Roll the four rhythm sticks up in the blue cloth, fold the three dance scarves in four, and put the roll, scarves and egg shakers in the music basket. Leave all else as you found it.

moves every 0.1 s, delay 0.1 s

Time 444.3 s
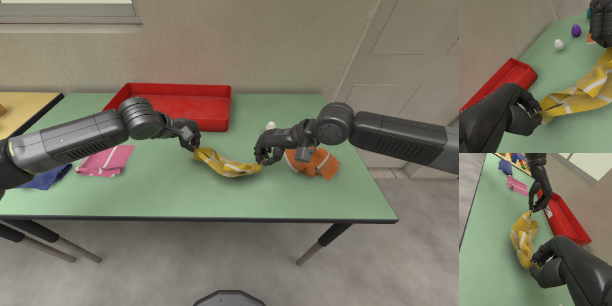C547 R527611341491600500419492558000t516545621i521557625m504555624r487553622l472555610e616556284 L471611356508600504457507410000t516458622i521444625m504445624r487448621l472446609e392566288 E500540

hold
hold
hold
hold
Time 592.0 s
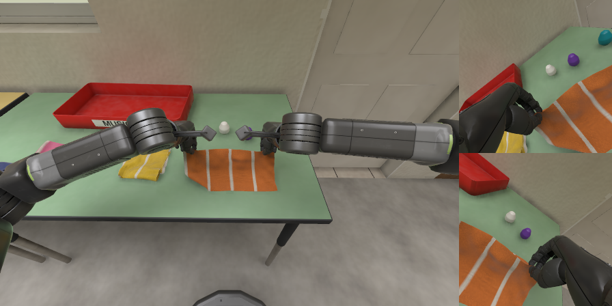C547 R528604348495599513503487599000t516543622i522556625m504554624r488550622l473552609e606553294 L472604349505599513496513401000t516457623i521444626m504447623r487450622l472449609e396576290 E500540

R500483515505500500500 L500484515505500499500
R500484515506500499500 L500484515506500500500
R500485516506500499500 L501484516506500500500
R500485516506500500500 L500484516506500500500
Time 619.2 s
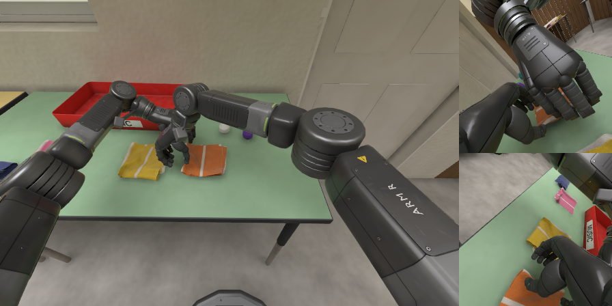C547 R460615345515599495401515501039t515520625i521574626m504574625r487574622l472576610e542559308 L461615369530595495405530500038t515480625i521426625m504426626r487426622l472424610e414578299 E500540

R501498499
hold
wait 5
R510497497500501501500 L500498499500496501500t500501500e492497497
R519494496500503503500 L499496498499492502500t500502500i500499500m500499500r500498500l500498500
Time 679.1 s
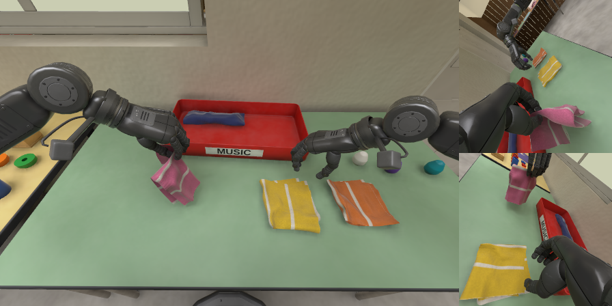C547 R553600326496600497414498550041t515519625i521575626m504575625r487576622l472578610e632554262 L468583327510597521400510502001t515459623i521444625m504442625r488448621l472446609e380562276 E500540

L501481522502500505500e514485518
L500484524502500505500
L500488528502501505500
L500490530502501505500
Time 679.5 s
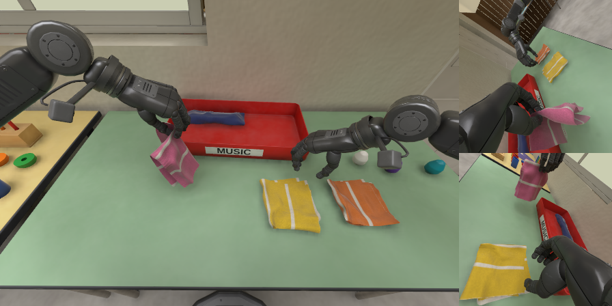C547 R553600325496600497413498550041t515519625i521575626m504575625r487576622l472578610e632553262 L468573337503597523400502502001t515459623i521444625m504442625r488448621l472446609e388555285 E500540

L500492533503501506500
L500493535503501506500t500497499i499503499
L499494536503502506500
L499496536502501506500t500496499m500501500
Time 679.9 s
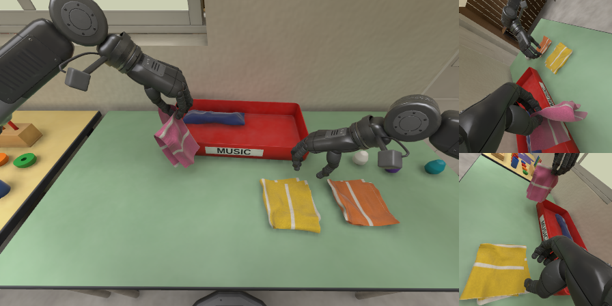C547 R553600325496600497414498550041t515519625i521575626m504575625r487576622l472578610e632553262 L467570349497597526400496504001t515459623i521444625m504442625r488448621l472446609e394553291 E500540

L499498535502501505500t501495498i500504499e525488516
L500500536503501505500t501493498i500505499m500502500e526488515
L499500537503501504500t501492497i500506498m500503499e528490514
L499502538503501504500t501490497i500507498e532492515
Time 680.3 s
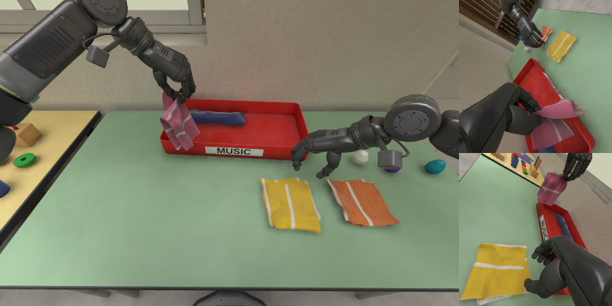C547 R553600325496600497414498550041t515519625i521575626m504575625r487576622l472578610e632553262 L467569364490595528401488505001t515459623i521444625m504442625r488448621l472446609e405548298 E500540

L499502537502501505500t501489496i500508497m500503498r500501500l500501500e536490514
L500504534502501505500e537489513
L500505528502501505500m500503499
L499508522502500504500
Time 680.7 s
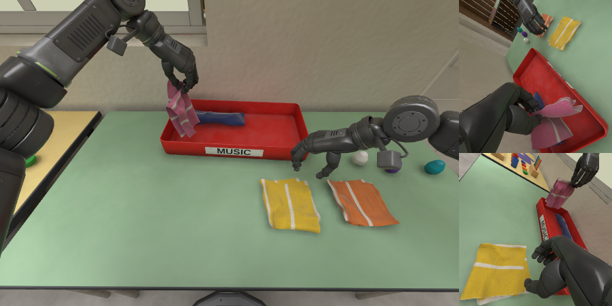C547 R553600326496600497414498550041t515519625i521575626m504575625r487576622l472578610e631554262 L466571381484594531402481507000t515458623i522444625m504443624r488449621l472446609e423544305 E500540

L499516516501500504500
L500523511501500504500t501492497i499507498m500502499
L501525507500500504500t500496499i499505499m500501500
L500521504t500497499i499504499
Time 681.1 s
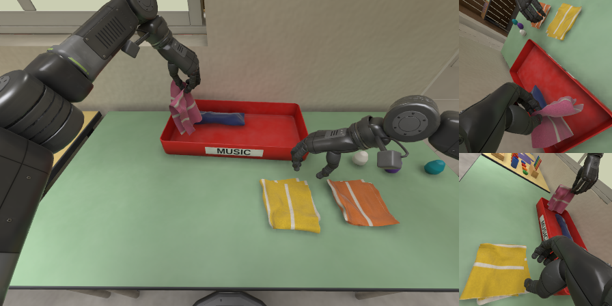C547 R553600326496600497414498550041t515519625i521575626m504575625r487576622l472578610e631554262 L466576387480593531403476507000t515458623i522444625m504444625r488449621l472447609e429545307 E500540

L500511501
L499504499i500504499r500501500l500501500
hold
hold
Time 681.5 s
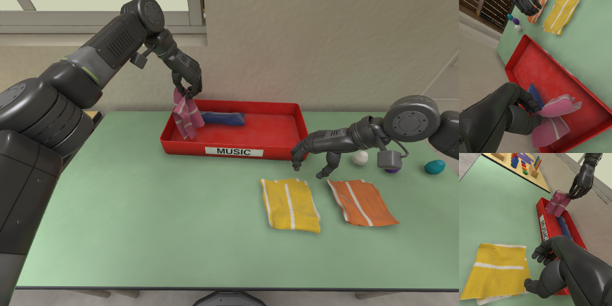C547 R553600326496600497414498550041t515519625i521575626m504575625r487576622l472578610e632554262 L466582388478592531404474507000t515459624i521444626m504443625r488449621l472447609e430547307 E500540

hold
Lm500502499
hold
L499500498
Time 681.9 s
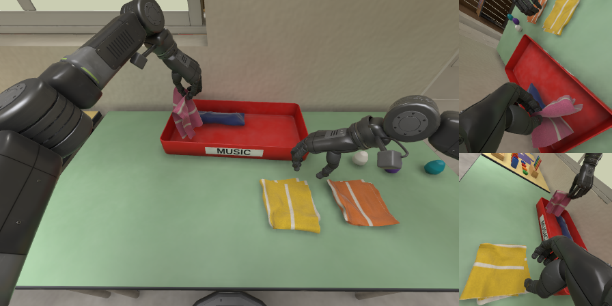C547 R553600326496600497414498550041t515519625i521575626m504575625r487576622l472578610e632554262 L466582388478592531404475507000t515460624i521445626m504444625r488450621l472447609e430547307 E500540

Lt501495499
hold
hold
L500500499500500501500i499505498l500501500
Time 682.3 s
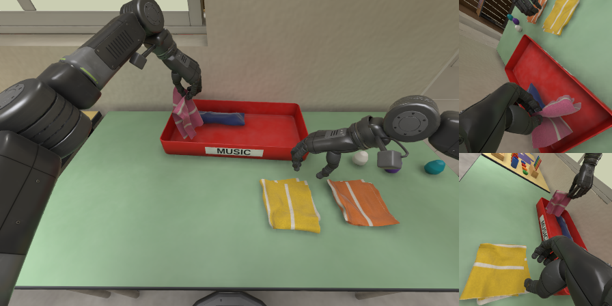C547 R553600326496600497414498550041t515519625i521575626m504575625r487576622l472578610e632554262 L466582388478592531404475507000t515459624i521445626m504444625r488450621l472447609e430547307 E500540

Lr500501500
hold
hold
hold
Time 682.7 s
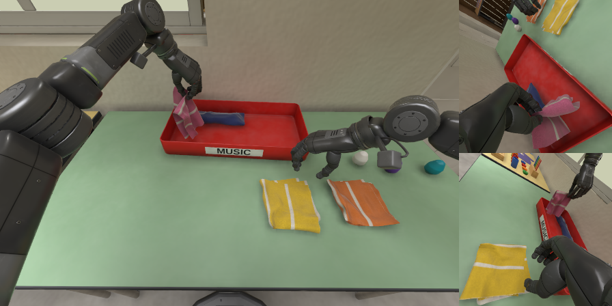C547 R553600326496600497414498550041t515519625i521575626m504575625r487576622l472578610e631554262 L466582388477592531404474507000t515459624i521444626m504444625r488450621l472448609e430547307 E500540

hold
hold
hold
hold
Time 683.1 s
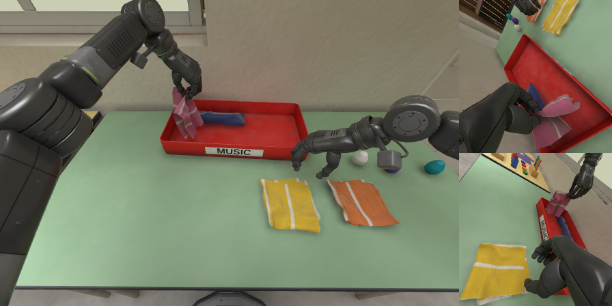C547 R553600326496600497414498550041t515519625i521575626m504575625r487576622l472578610e632554262 L466582388477592531404474507000t515459624i521444626m504444625r488451621l472448609e430547307 E500540

hold
hold
hold
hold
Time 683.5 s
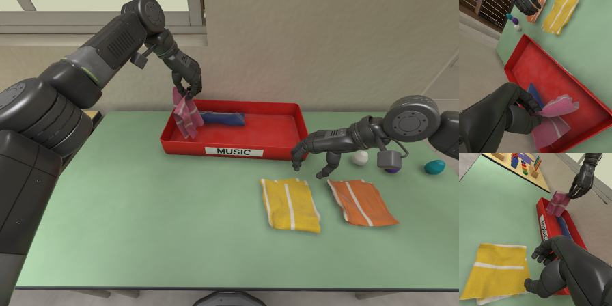C547 R553600326496600497414498550041t515519625i521575626m504575625r487576622l472578610e632554262 L466582388477592531404474507000t515459624i521444626m504444625r488451621l472448609e430547307 E500540

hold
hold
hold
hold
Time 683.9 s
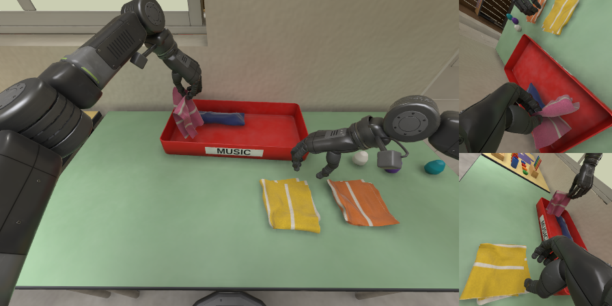C547 R553600326496600497414498550041t515519625i521575626m504575625r487576622l472578610e632554262 L466582388477592531404474507000t515459624i521444626m504444625r488451621l472448609e430547307 E500540

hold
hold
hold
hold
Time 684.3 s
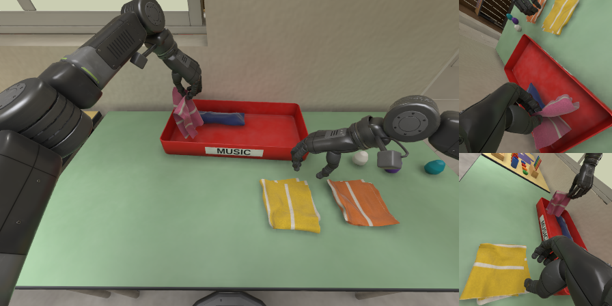C547 R553600326496600497414498550041t515519625i521575626m504575625r487576622l472578610e632554262 L466582388477592531404474507000t515459624i521444626m504444625r488451621l472448609e430547307 E500540

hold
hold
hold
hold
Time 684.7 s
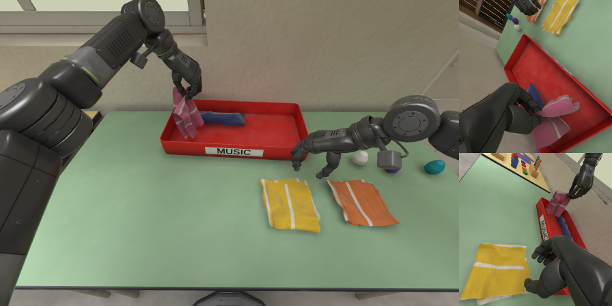C547 R553600326496600497414498550041t515519625i521575626m504575625r487576622l472578610e632554262 L466582388477592531404474507000t515459624i521444626m504444625r488451621l472448609e430547307 E500540

L494502499
L490504499
L486507498
L487508498500500501500
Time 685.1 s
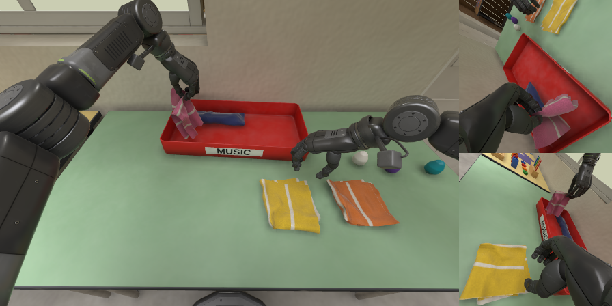C547 R553600326496600497414498550041t515519625i521575626m504575625r487576622l472578610e632554262 L464583388477592531404474507000t515459624i521444626m504444625r488451621l472448609e429548307 E500540

L488509499
L493510499500500501500
L497511498
L500511498
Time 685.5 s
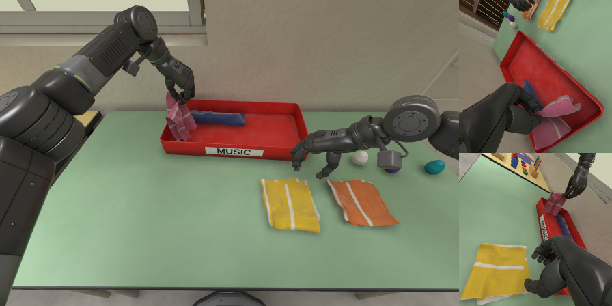C547 R553600326496600497414498550041t515519625i521575626m504575625r487576622l472578610e632554262 L460586387476592531404472507000t515459624i521444626m504444625r488451621l472448609e426550307 E500540

L503511498
L507511498
L511510499
L514509499
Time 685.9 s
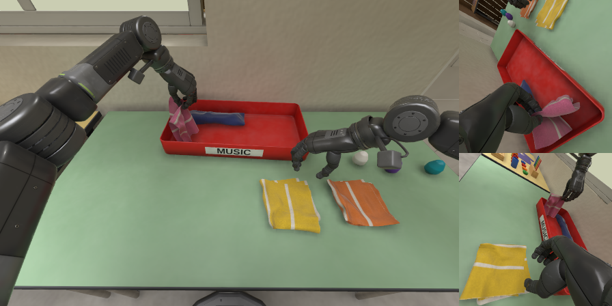C547 R553600326496600497414498550041t515519625i521575626m504575625r487576622l472578610e632554262 L462591387475592531404472506000t515459624i521444626m504444625r488451621l472448609e425552307 E500540

L517509499
L518509498
L519510498
L517510498e508501502
